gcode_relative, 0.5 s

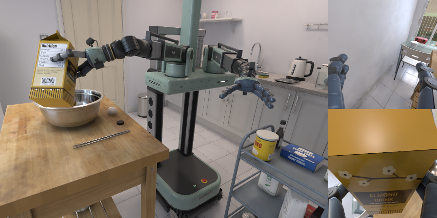R 238 -816 271, -25 -92 -31, -69 39 -61, 88, tips 0 -53 146, 12 52 147, -12 52 147. L 642 -339 208, 56 -79 -23, -81 -58 0, 126, tips 0 75 146, 12 -74 146, -12 -74 147. Camera 985 -902 386, -77 53 -36, 55 83 5

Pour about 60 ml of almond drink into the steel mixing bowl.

T1 G91 G1 X-6.0 Y3.2 Z-34.4 A-8.2 B-14.1 C1.0 S72.8
